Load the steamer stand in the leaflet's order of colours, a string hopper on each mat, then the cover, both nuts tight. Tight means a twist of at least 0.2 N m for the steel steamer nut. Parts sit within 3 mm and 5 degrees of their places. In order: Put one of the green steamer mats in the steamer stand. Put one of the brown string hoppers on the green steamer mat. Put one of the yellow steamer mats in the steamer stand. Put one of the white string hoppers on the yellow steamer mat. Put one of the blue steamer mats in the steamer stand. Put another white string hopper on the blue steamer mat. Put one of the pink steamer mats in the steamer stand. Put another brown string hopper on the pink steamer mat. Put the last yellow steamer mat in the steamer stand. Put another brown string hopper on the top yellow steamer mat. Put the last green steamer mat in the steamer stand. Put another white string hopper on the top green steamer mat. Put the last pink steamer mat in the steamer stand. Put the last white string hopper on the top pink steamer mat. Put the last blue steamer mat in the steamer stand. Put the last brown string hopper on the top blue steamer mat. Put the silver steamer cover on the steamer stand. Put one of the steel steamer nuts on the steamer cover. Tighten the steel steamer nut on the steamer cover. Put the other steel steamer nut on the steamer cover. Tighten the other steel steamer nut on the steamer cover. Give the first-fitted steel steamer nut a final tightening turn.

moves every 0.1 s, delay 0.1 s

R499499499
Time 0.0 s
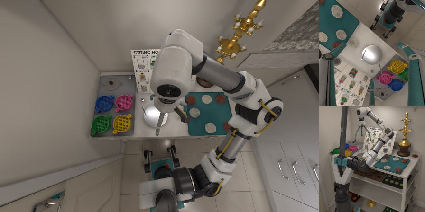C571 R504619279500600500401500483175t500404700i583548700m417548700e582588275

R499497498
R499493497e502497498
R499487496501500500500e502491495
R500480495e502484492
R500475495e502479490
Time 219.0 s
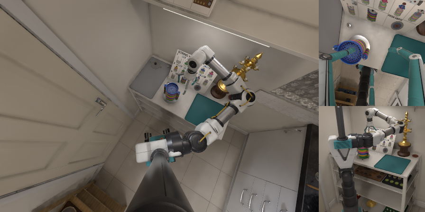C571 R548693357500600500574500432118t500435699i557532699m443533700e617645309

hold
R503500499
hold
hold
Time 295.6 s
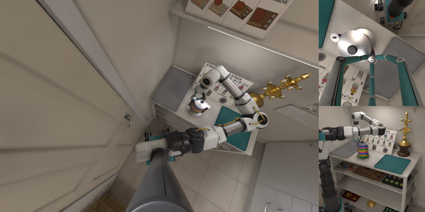C571 R573708339500600500415500552025t500482699i515510699m483510699e636655280

Rt500498500m498500500
hold
R499496500t500499500i502500500m499501500
R499489501t500498501m499501500
R499481505500502500500t500495501i505502501m496502500
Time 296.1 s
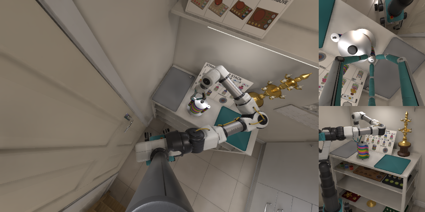C571 R573708339500600500415500552030t500479699i517511699m481511699e636655280

R501474517500504499500t500493501i507504501m494504500
R502475532500507498500t500494500
R503485549500510497500e482516541
R503498560501514497500e478509544
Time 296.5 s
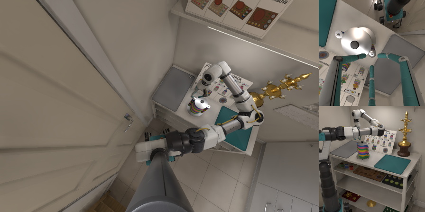C571 R573702344500600500417500555044t500472700i524514700m476514699e633659287

R501511566502517496500i501500500e479503540
R500520566503518495500e477504539
R498528565503519495500e475507538
R497534563504519495500e473514536
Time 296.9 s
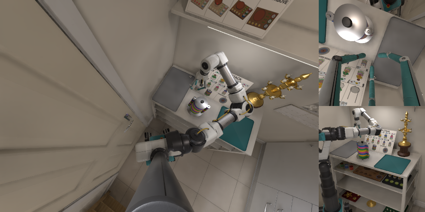C571 R574703364504600500427503569046t500471699i525515700m475515699e625662301

R496537562504519495500e466532536
R496540560505519495500e461544534
R499542559504517496500e460539532
R503542559504515496500
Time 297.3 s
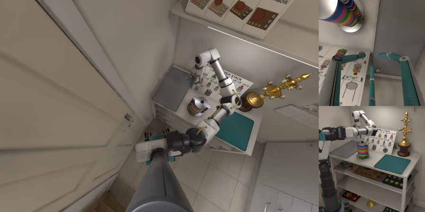C571 R574715385509600501443504582046t500471699i526515700m475515699e614670314

R509540559503511497500
R513539559503508497500
R518538558
R520537555
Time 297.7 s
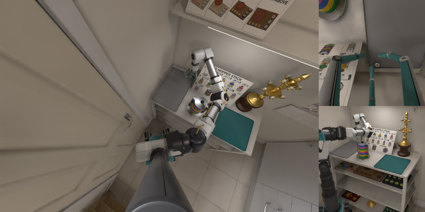C571 R576728405512599502456504590046t500471699i526515700m475515699e602676323

R519537545
R515535533
R509532520
R505526511
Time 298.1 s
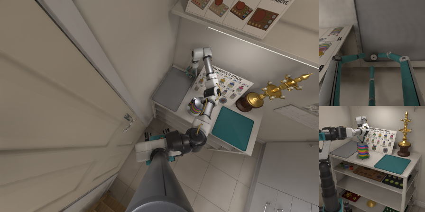C571 R582740420513599502458504591046t500471699i526515700m475515699e591676331

R502517504
hold
hold
hold
